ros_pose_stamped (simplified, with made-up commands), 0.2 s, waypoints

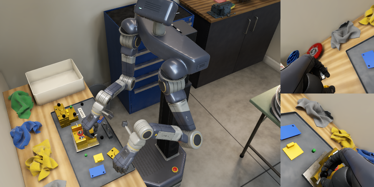R 459 23 79, 0 1 -100, 98 19 0, 9, tips 14 33 124, 24 58 126, 6 56 125, -10 41 57, -21 40 52. L 425 353 196, 0 0 -100, -98 -17 0, 12, tips 15 -28 124, 15 -66 126, 6 -43 74, -10 -40 66, -22 -39 60. Base. Camera 638 915 1272, -34 -62 -71, -88 48 0
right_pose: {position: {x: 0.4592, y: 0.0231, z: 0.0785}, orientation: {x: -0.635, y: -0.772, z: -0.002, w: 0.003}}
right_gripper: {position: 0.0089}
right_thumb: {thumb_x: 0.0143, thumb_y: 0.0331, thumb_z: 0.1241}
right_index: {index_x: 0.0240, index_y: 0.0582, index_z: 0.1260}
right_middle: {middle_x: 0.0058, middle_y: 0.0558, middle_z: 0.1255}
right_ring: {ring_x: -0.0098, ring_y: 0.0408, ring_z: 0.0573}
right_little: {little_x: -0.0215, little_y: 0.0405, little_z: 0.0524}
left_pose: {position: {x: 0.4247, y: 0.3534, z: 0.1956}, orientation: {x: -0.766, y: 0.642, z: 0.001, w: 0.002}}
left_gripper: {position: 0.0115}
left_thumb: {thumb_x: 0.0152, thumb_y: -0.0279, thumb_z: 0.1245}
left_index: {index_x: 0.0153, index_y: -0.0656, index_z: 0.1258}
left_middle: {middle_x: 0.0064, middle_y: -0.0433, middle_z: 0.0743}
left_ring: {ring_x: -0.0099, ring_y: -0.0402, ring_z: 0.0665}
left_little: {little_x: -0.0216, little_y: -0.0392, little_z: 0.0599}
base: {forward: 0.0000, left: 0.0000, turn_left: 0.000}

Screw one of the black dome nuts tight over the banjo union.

right_pose: {position: {x: 0.4586, y: 0.0252, z: 0.0793}, orientation: {x: -0.850, y: -0.527, z: 0.000, w: -0.001}}
right_gripper: {position: 0.0000}
right_thumb: {thumb_x: 0.0169, thumb_y: 0.0495, thumb_z: 0.1186}
right_index: {index_x: 0.0219, index_y: 0.0478, index_z: 0.1224}
right_middle: {middle_x: 0.0052, middle_y: 0.0473, middle_z: 0.1214}
right_ring: {ring_x: -0.0099, ring_y: 0.0416, ring_z: 0.0567}
right_little: {little_x: -0.0217, little_y: 0.0421, little_z: 0.0509}
left_pose: {position: {x: 0.4248, y: 0.3536, z: 0.1954}, orientation: {x: -0.765, y: 0.644, z: -0.002, w: -0.001}}
left_gripper: {position: 0.0122}
left_thumb: {thumb_x: 0.0150, thumb_y: -0.0280, thumb_z: 0.1243}
left_index: {index_x: 0.0152, index_y: -0.0654, index_z: 0.1258}
left_middle: {middle_x: 0.0063, middle_y: -0.0442, middle_z: 0.0740}
left_ring: {ring_x: -0.0099, ring_y: -0.0403, ring_z: 0.0666}
left_little: {little_x: -0.0211, little_y: -0.0395, little_z: 0.0595}
base: {forward: -0.0001, left: 0.0001, turn_left: 0.001}
